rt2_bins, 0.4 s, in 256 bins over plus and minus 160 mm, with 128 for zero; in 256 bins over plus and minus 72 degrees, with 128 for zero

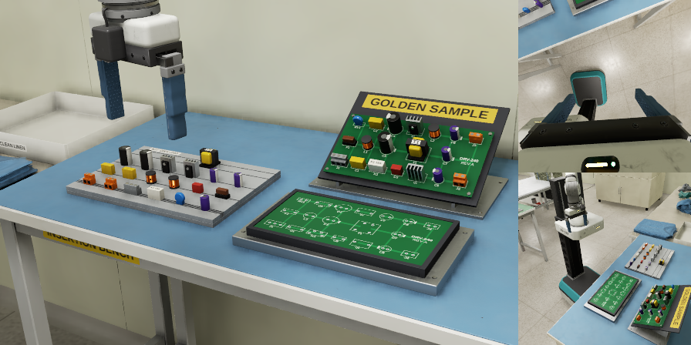R 395 -240 298, 0 0 -100, 0 -100 0, 110. Base. Camera -61 -899 553, 64 66 -39, 70 -71 -5

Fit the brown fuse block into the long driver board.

0 128 128 128 128 128 128 0 175 126 123
